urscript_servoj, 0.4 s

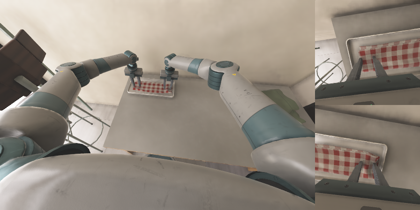R joints 76 0 -104 47 90 -70 47, 723 9 19, 0 0 -100, 2 -100 0, 40. L joints 69 31 -85 65 76 -77 36, 717 274 20, 0 0 -100, 2 -100 0, 40. Torso joints 698. Base. Head 8 58. Camera 125 11 698, 52 7 -85, 14 -99 0
servoj([1.3336, -0.0001, -1.8200, 0.8150, 1.5630, -1.2253, 0.8249]) # right
rq_move(176) # right
servoj([1.1989, 0.5470, -1.4853, 1.1427, 1.3235, -1.3374, 0.6326]) # left
rq_move(176) # left
set_torso([0.698])
set_base([0.000, 0.000, 0.0000])
set_head([0.1404, 1.0118])

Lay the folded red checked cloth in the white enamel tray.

servoj([1.3318, 0.0036, -1.8190, 0.8125, 1.5625, -1.2258, 0.8188]) # right
rq_move(175) # right
servoj([1.1964, 0.5515, -1.4836, 1.1394, 1.3247, -1.3356, 0.6246]) # left
set_base([0.000, 0.000, 0.0004])
